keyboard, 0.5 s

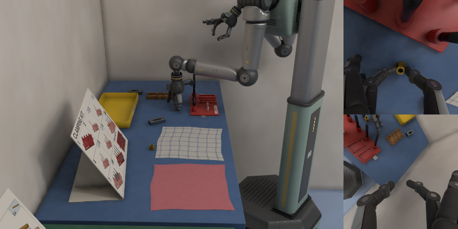R 243 542 2139, -59 80 7, -62 -51 60, 24, tips 0 -22 145, 23 103 129, 0 20 147, -23 100 131. L 14 835 1837, 0 100 -1, 30 -1 -95, 13, tips 0 16 144, 23 -87 141, 0 -15 146, -23 -86 142. Base. Camera 1699, -1 43 90, 100 2 0

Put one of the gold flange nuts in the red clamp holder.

L> d29 r83 s25 i1 e6 j4 x13 index 0 4 2
